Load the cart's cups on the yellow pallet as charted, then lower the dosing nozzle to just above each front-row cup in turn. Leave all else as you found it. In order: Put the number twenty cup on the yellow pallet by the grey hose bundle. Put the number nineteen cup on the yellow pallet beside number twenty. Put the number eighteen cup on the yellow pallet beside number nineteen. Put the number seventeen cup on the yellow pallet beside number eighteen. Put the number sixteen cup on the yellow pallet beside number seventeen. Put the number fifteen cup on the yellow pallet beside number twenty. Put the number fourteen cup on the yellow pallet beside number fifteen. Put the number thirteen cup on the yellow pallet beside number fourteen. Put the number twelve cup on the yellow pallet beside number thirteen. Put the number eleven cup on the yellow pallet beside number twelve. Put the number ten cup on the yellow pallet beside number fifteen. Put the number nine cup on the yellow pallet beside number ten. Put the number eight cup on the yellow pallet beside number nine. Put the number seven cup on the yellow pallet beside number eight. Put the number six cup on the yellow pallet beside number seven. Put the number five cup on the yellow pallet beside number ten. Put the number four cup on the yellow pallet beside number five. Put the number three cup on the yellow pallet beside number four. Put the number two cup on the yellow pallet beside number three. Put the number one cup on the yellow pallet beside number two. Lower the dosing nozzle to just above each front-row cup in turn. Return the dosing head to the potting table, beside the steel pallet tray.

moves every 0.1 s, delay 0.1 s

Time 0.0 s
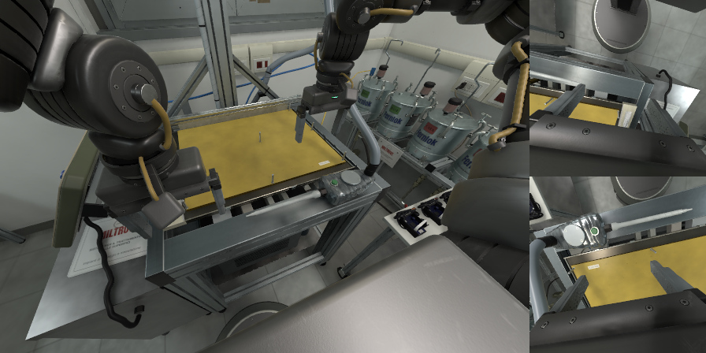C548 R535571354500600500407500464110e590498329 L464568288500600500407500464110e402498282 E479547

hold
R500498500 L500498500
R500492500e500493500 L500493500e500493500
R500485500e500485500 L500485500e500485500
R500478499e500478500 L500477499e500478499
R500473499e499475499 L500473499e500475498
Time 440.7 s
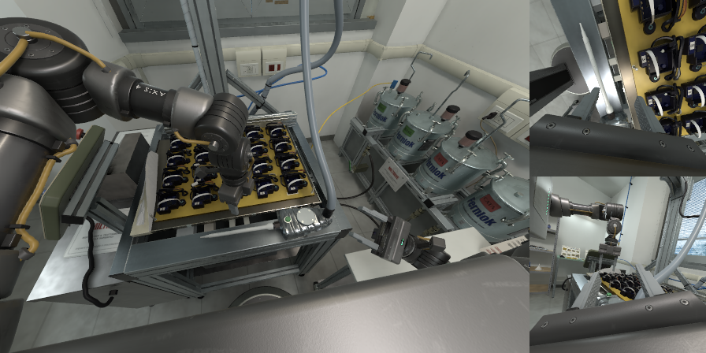C552 R557609299413466536548463580062e647572277 L480620320498600502528499596062e424525317 E491551

R499524505493516508500e487548484 L531506493500488499500
R499524505492516508500e491544469 L531506493500488499500
R500526505492517507500e491542459 L532506494500488499500
R501527505492517507500e489540455 L532506494500487499500
R502531505491519508500e483542451 L533507494499486499500
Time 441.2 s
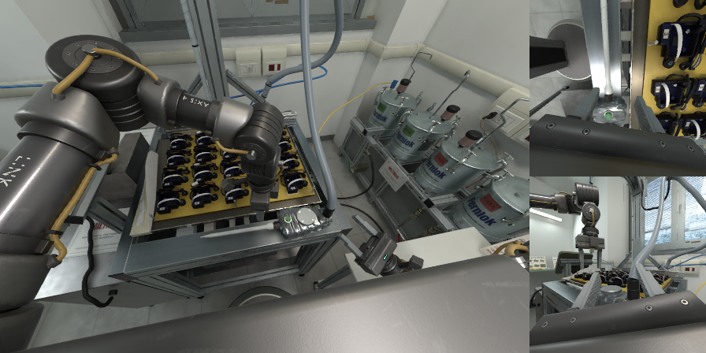C552 R557621302432462563572481567062e640596269 L497623316498600501506499600062e440530318 E491551

R502533505490520509500e477543448 L534508493499486499500
R502529504491518508500e477535455 L531506494500488499500
R502522503493513506500e481524468 L524504495500491499500
R500512502496507503500e489512483 L514503497500495499500
R499505501
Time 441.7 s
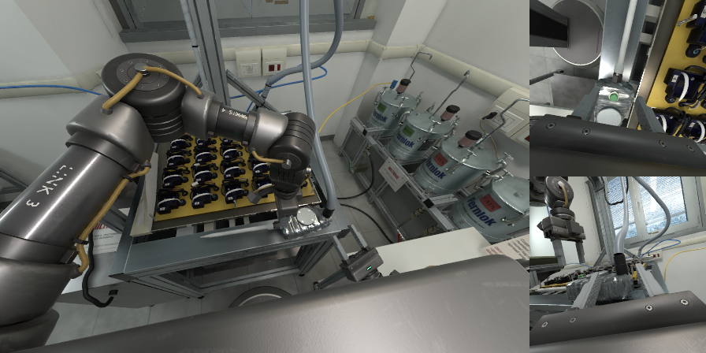C552 R558635304457465583589499546062e630614247 L511626314499600500486500599062e454535317 E491551

L500500501
hold
hold
hold
R496499508e499501500 L496508499
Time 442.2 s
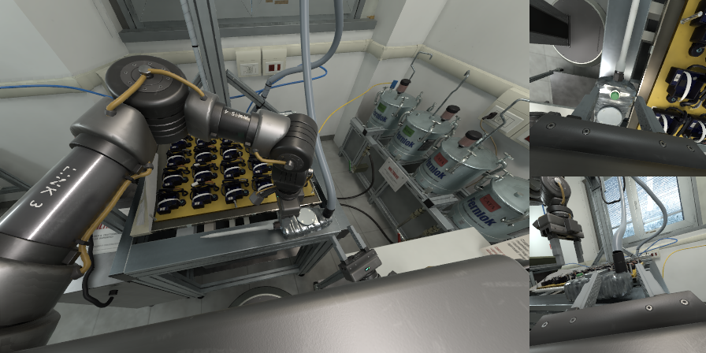C552 R558636304458466584589500545062e629615245 L512626313500600500486500599062e455535316 E491551

R492498516e498502500 L491516499
R489497521e497504500 L487523498500499500500
R488496522e497504500 L486526498
R489496521e497504500 L489525498
R491496519e496503500 L493522499
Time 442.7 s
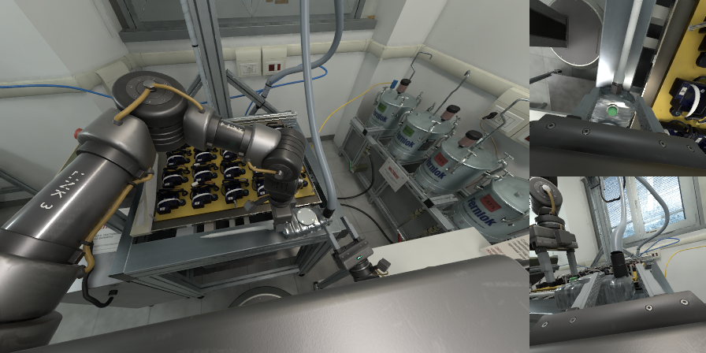C552 R554634312458466584589500545062e628616245 L507636313500600500485500599062e452541318 E491551

R492496517e497503503 L498519499
R493495515 L500519500
R493494514 L501518500
R493494514 L501518500
R493495513 L501517500
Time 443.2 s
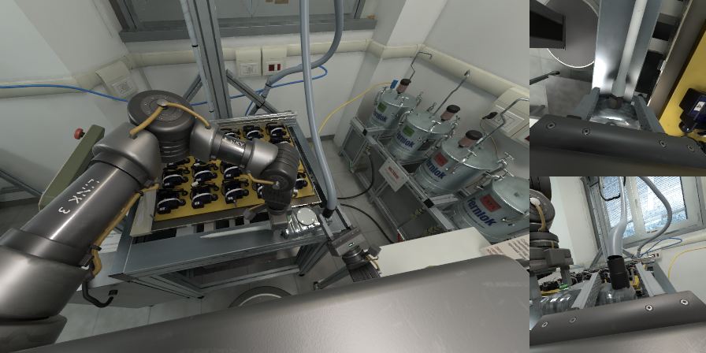C552 R550632321458466584589500545062e627618247 L506645313500600500485500599062e452548318 E491551

R494495512 L500515499
R496497507 L500509500
hold
hold
R500500500500500500460 L500500500500500500460
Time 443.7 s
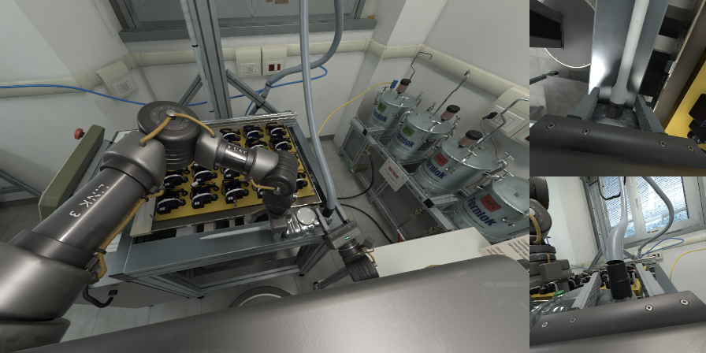C552 R548630325458466584589500545062e626619250 L506651312500600500485500599062e453553318 E491551

R500500500500500500460 L499500500500500500460
R500500500500500500460 L499500500500500500460
R500500500500500500460 L500500500500500500460
R500500500500500500464 L500500500500500500470
hold
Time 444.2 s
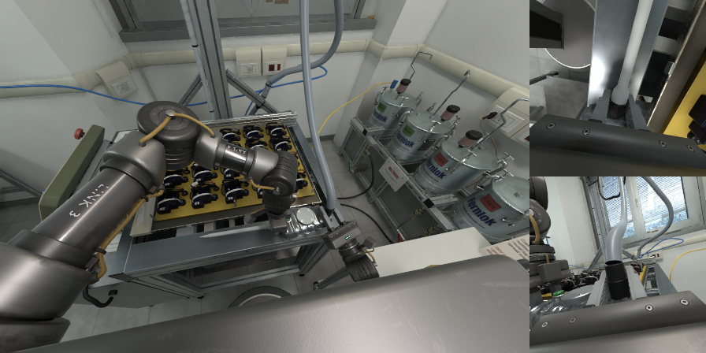C552 R548630325458466584589500545030e626619250 L506651312500600500485500599027e453553318 E491551

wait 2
R499490499 L501490500
R499479500 L501479500
R498465501 L501465502
R497457501 L499457502e495465500
R495454505 L498456506e494465499
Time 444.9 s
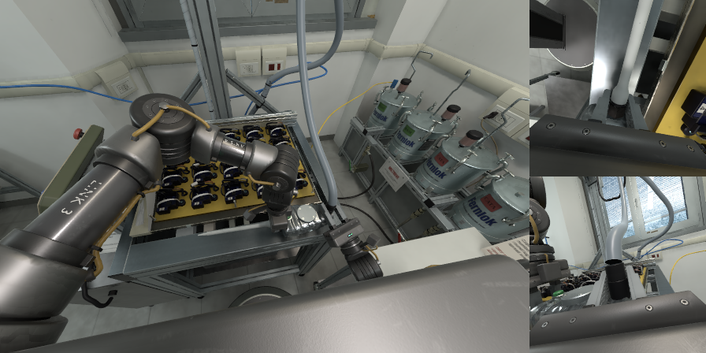C552 R548624325458467585590500544030e628616250 L506644312500600499485501599027e451548318 E491551

R492457510502498500500 L496460511502499498500
R487459517504497496500 L494468517504498495500
R483458522506495493500 L493471522506496492500
R479457526507494491500 L491473526506496490500
R477456529507494491500e501485538 L489472530507495489500
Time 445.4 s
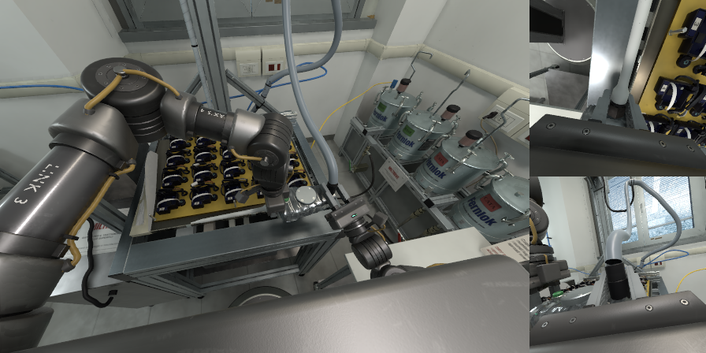C552 R543603332454466582588493546030e632610259 L503627319505600503482498598027e443536318 E490551

R476456530507495491500e498486541 L488469532507495490500
R475457531507495491500 L488469533507495490500
R475458529507495490500 L488470532506495490500
R473457528507495490500 L487470531507495489500
R470457526507494490500 L485469530507495489500e464492493
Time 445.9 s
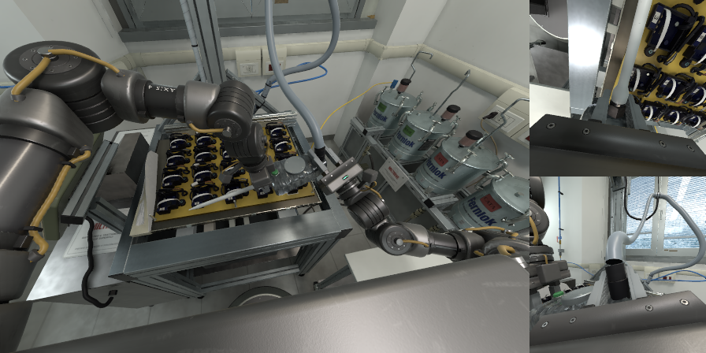C552 R532583347442467575582473551030e632603278 L498614334522597514474492596027e424531318 E491551

R467457524507494489500 L483469528507495489500e463491491
R465458521508494489500 L482469526507495489500
R463458519508494489500 L480469525507494488500
R461458517508494489500 L479469523508494488500
R459459515508494489500 L477469521508494488500
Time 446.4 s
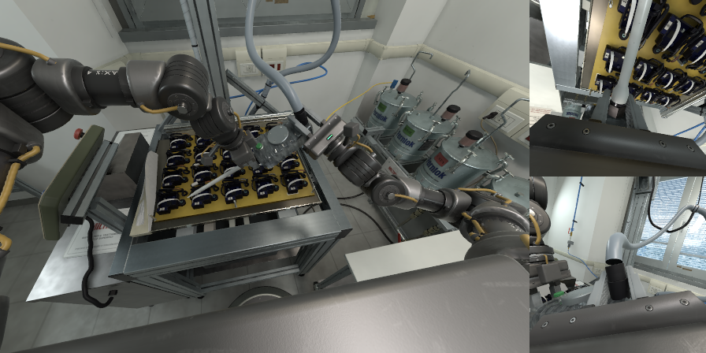C552 R516563359430471566570453554030e625594299 L489601348538589527464487593027e404529313 E491551

R457460512508494489500e475465543 L475469519507494488500
R455461509508494488500 L474469517507494488500
R453462505508494488500 L473470514508494487500
R451464502508494488500 L471471511508494487500
R449466498508493488500 L469472508508494487500e461508474
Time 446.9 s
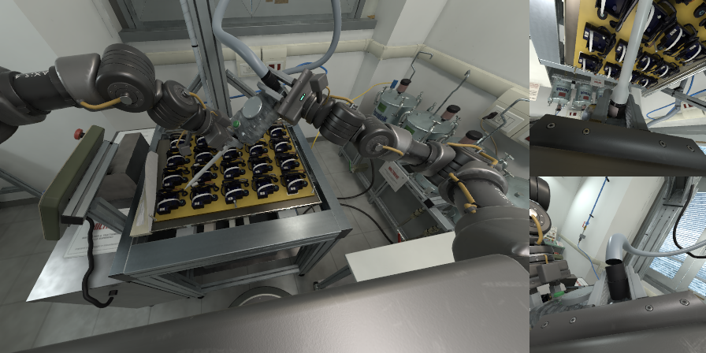C552 R494544366420479556554434553030e612577320 L477588357551575541453484587027e384532305 E491551

R448468494508493488500 L469473504507494487500
R451472491508494488500 L470476501507494488500
R455476489507495489500 L472478499507495489500
R461481489506495491500 L475482497506495491500
R464484488505495492500 L477484496505496492500
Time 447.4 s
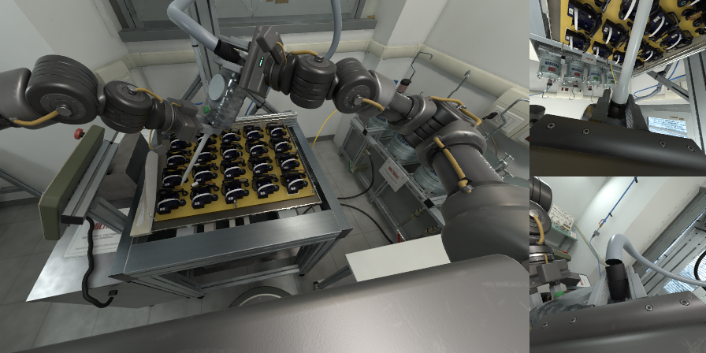C552 R470530364412490547535419548030e592558334 L462578359561558555443484580027e366538292 E491551

R461484485506495491500e465464510 L475483494505495491500
R453483481507494489500 L471482492506495489500
R447483476508493488500 L466482489507494488500
R444486473508493487500 L463483486508494488500
R445489471508494488500 L464485484507494488500e475515455
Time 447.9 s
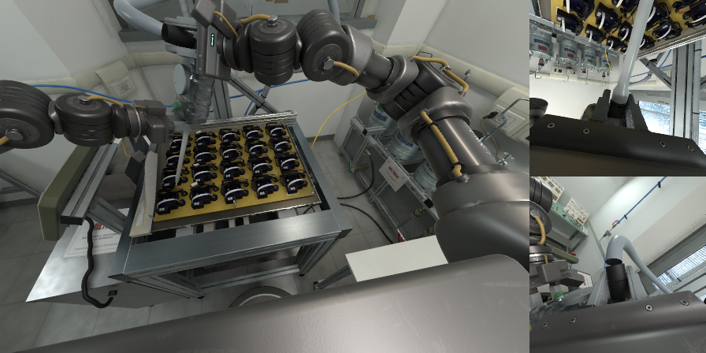C552 R448523356408500540518411541030e572541339 L448571356564542564435487574027e352546276 E490551

R447491469508494488500 L465486482507494488500e476513451
R450494467508493488500 L467488480507495488500e481512451
R451496466508493487500 L466489479506495488500
R451498465508493487500 L465490478506495488500
R451499464508493487500 L464490478506494488500
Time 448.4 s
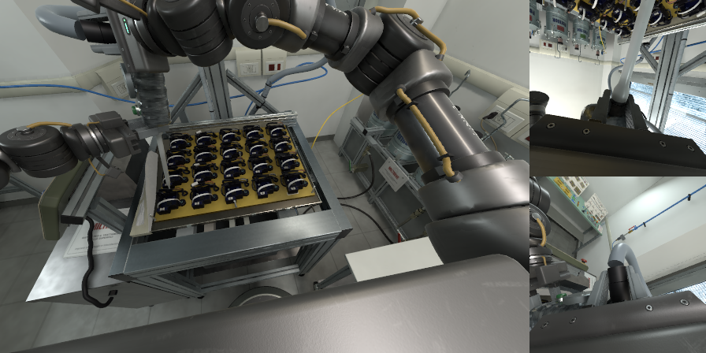C552 R422520342407513533498405532031e546525336 L431567348565521573427491567026e341553252 E490551

R455500466508493488500 L466491479505494488500
R459500469508494489500 L470490481505495489500
R469500475506495490500 L477492485504496492500
R479500482505495492500 L484493489503497494500
R490500490 L491495494
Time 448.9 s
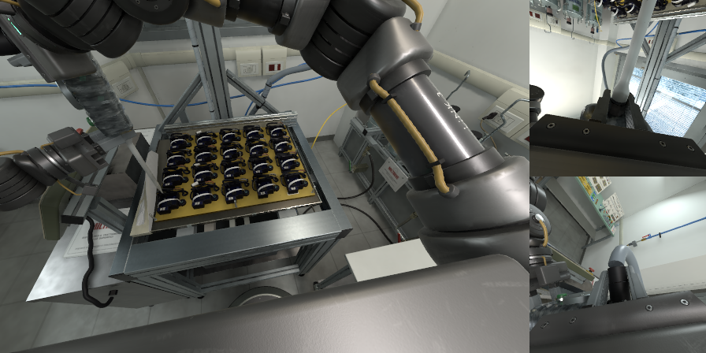C552 R400520328408526529480405522031e524513325 L416564339562503579421497562026e338555232 E491551

L496496498
R501499499
hold
hold
hold
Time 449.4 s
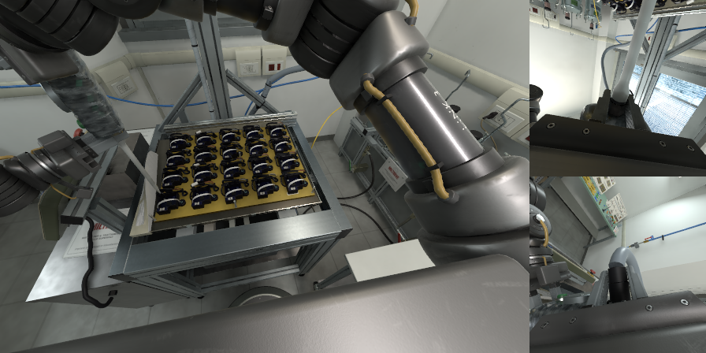C552 R397520326408527528478405521031e520512322 L414563338561501579421498561026e337555229 E490551

hold
hold
L499496499
R501503498 L499499500
R500509500 L498506502
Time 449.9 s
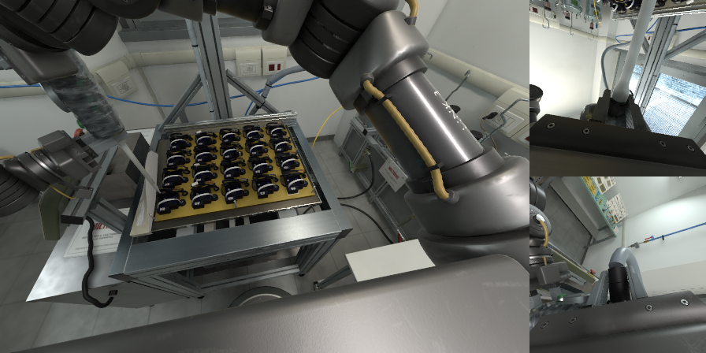C552 R397520326408527528478405521031e520512322 L414563338561501579421498561026e337555229 E491551

R499515502 L497512503
R499517503 L496514505
R499517503 L497514505
R500516502 L498513504
R501511500 L499508502
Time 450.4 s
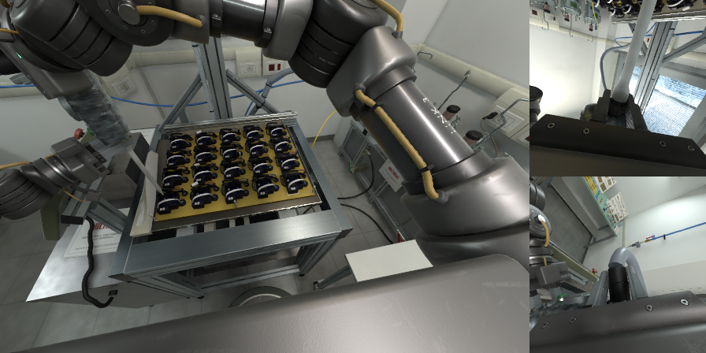C552 R396527328408527528479405521031e521517325 L413570340561501579421498561026e338557232 E491551

R501505498
hold
hold
hold
hold
R502489498 L499486499
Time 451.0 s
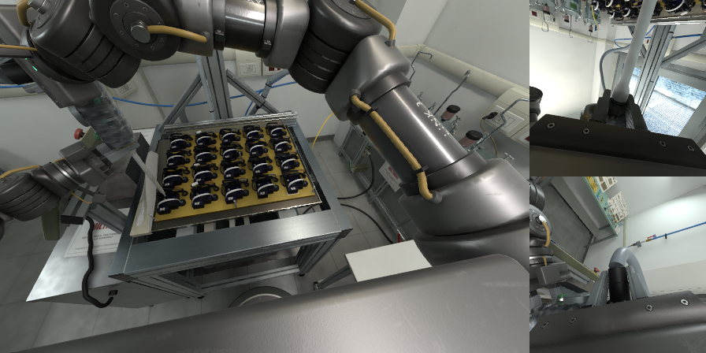C552 R396530329408527528478405521031e521519326 L413574341561501579421498561026e338559233 E491551

R504479498 L501475499
R510473498502498497500 L508469500
R516475499503499497500 L515471500500500498500
R520481503502503498500 L520478501500504498500
R522488507502507498500 L523485503499509498500e501497517
